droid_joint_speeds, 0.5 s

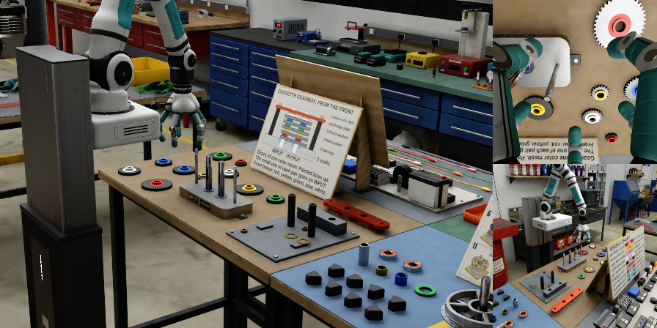R joints -21 13 141 -1 26 -14, 369 117 173, 0 -1 -100, 82 58 -1, 111, tips 0 -64 147, 61 -20 147, 37 51 147, -37 52 147, -61 -20 147. Torso joints 839. Base. Camera -803 -1834 817, 56 77 -31, 81 -59 2

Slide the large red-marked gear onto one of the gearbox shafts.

[-0.48, 0.25, -0.02, 0.01, -0.24, 0.54, 0.29, 0.000, 0.000, 0.000, 0.000, 0.000, 0.000, 0.000, 0.000, 0.000, 0.000, 0.000, 0.000, 0.000, 0.000, 0.000, 0.000, 0.000, 0.000, 0.000]
